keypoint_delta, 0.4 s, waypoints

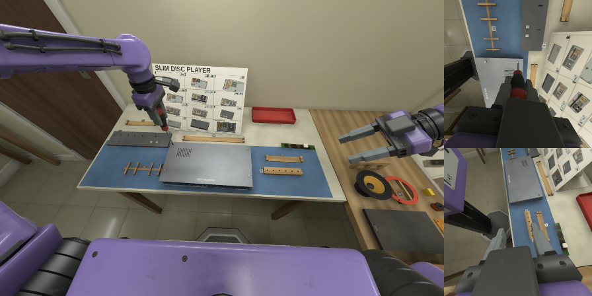R 344 331 227, -70 71 5, 7 0 100, 55. L -224 381 394, 0 100 0, 23 0 97, 30. Base. Head 2 55. Camera 590, 0 82 57, 100 0 0

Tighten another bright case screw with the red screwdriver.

R500500500 L501504502528500467475501533 B500500500
